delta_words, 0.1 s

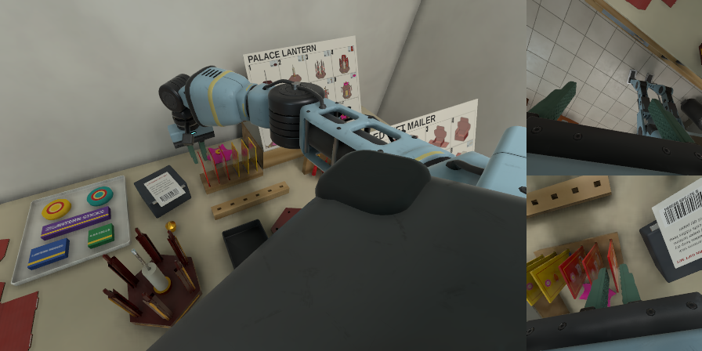R -191 487 540, 4 100 1, -90 4 -43, 18. L -434 246 -216, -1 100 0, 71 0 71, 110. Base. Head -45 46. Camera 1393, 0 72 69, 100 0 0

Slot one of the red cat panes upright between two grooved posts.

R right 1 close 18 L right 0 B500500500
